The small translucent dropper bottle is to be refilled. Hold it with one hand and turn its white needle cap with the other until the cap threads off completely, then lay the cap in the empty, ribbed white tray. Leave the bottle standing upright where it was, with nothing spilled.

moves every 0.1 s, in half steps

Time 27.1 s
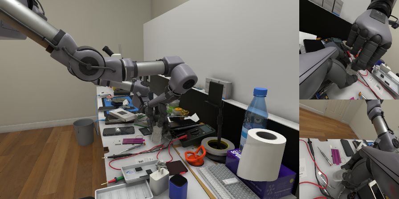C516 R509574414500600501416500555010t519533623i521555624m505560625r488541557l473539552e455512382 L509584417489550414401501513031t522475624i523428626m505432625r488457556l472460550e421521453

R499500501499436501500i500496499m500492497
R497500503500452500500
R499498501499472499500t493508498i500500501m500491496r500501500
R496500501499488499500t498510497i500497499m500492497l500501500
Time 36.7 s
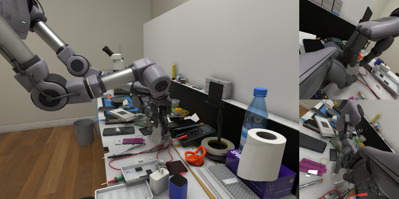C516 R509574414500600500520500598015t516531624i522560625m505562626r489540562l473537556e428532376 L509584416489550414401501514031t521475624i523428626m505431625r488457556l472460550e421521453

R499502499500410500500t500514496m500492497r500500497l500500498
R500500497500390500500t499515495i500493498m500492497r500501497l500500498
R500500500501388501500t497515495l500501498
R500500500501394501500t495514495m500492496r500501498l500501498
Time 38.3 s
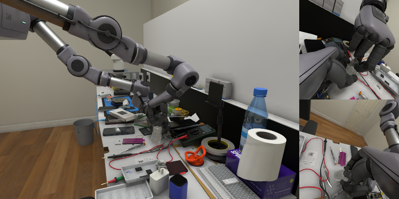C516 R509574413499600499404500529002t519540623i521552623m505561625r488543556l472540551e467490389 L509584417489550414401501513031t521475623i523427626m505431625r488457556l472460550e421521453

R501500504501504499500t499503499i500500499m500496499
R503500506501508499500t500500499i500501500m500501500l500499500e494514497
R503500506500518500500t500499500e475554489
R500500503500528500500i500502500m500500499
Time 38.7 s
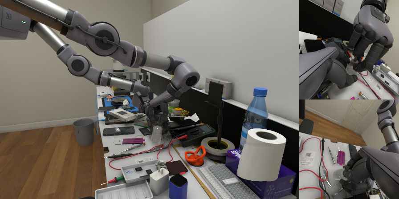C516 R510574414499600500407499537005t521539623i521554623m505564626r488543556l472540551e465494388 L509584417489550414401501513031t521475623i523427626m505431625r488457556l472460550e421521453

R499500501500532500500t498498500
R497500500501534499500t498497500i500503500m500501499
R500500503501554499500t497492500i501510501m500504499r500499502l500499502
R497502503499582499500t495488501i501514502m500505499r500499505l500499504
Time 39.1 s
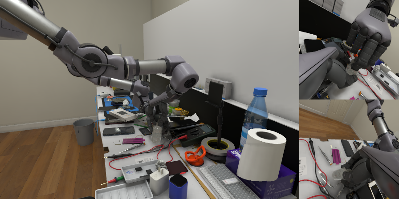C516 R510574414500600500423500564016t520533623i522561624m505567625r488542557l473539552e457510382 L509584417489550414401501513031t521475624i523427626m505431625r488457556l472460550e421521453

R497502500500600500500t494487501i501514501r500499505l500498506
R494502500500606500500t494489501i501509501m500501500r500499506l500499505
R496500501500604500500t498496501i500501501r500499505l500499504
R497500503503604500500t500502500r500499504
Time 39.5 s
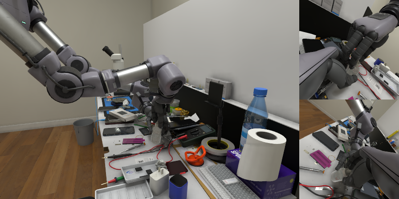C516 R510574415500600499487501599033t514521624i523571625m505569625r489541564l473537558e440526375 L508584416489550414401501514031t521475624i523428626m505431625r488457556l472460550e421521453

R497500500503590500500t501504500i500497500l500500502
R497500497501572499500t501503500
R497500500500546500500r500500501
R497502500500520500500
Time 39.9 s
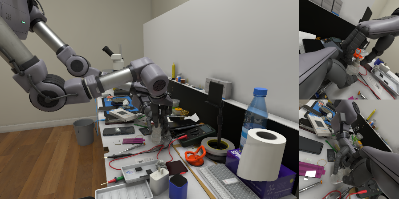C516 R509574415499600500530500595028t515525624i522569625m505569625r489540566l473538560e427532376 L508584416489550414401501514031t521475624i523428626m505431625r488457556l472460550e421521453

hold
hold
hold
Rt500504500i500496500m500496500
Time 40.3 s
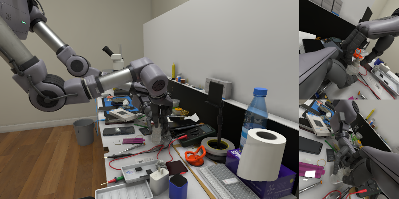C516 R510574414500600500531500595028t515525624i522568625m505569625r489540566l473538560e426533376 L508584416489550414401501514031t521475624i523428626m505431625r488457556l472460550e421521453

Ri500495500m500495500
Rt500504500m500495500
R497502500t500499500i500495500m500495500
Ri500495500m500495500
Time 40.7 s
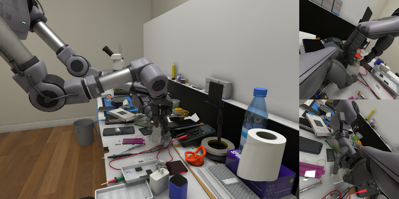C516 R510574414500600500530500595020t515528624i522563625m505563625r489540566l473538560e426533376 L508584416489550414401501514031t521475624i523428626m505431625r488457556l472460550e421521453

Ri500495500m500495500
Rm500495500
Ri500501500m500495500
Rt501506499i500498499m500499499
